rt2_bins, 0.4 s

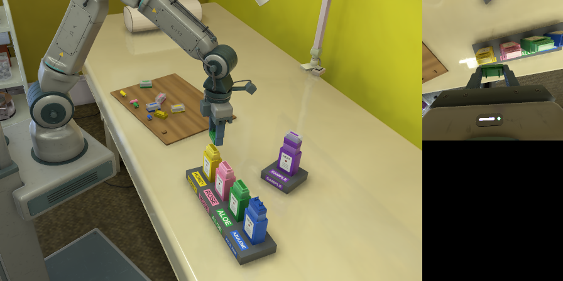R 340 -379 200, 0 0 -100, -47 -88 0, 47. Base. Camera -377 -1025 886, 59 55 -59, 70 -71 4

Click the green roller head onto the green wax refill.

0 106 56 131 129 127 147 163 128 128 128
